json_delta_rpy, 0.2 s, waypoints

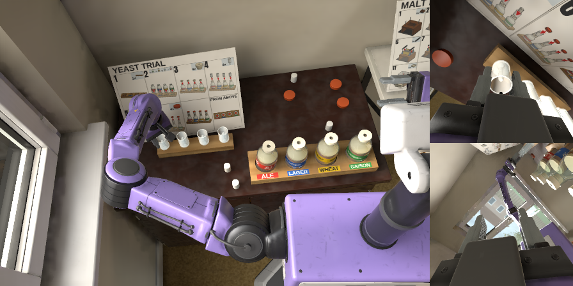R 491 -144 274, -1 100 0, -57 -1 -82, 57. L 469 537 84, 1 0 -100, 58 -82 0, 34. Base. Camera -134 226 1193, 46 10 -88, 1 -99 -11

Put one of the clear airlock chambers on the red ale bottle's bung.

{"right": {"position": {"x": 0.2, "y": -0.2, "z": 0.1}}, "left": {"position": {"x": -0.1, "y": 0.1, "z": 0.2}, "grip": 0.00}}
